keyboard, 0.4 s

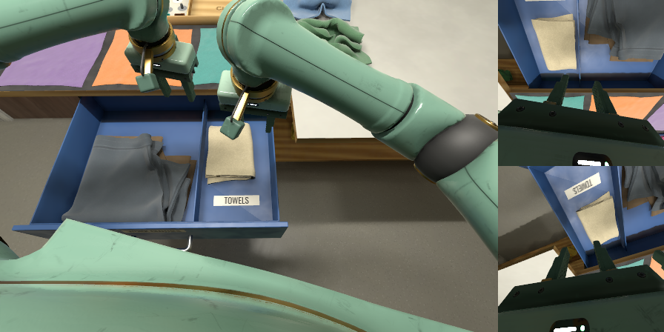R 11 383 289, 2 99 15, -99 -1 16, 46. L -153 387 375, 2 99 12, -97 -1 23, 46. Base. Head 14 63. Camera 1288, 0 89 45, 100 0 0

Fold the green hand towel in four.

R> a3 r7 w6 k2 e2 L> a24 r7 s17 k1 e2
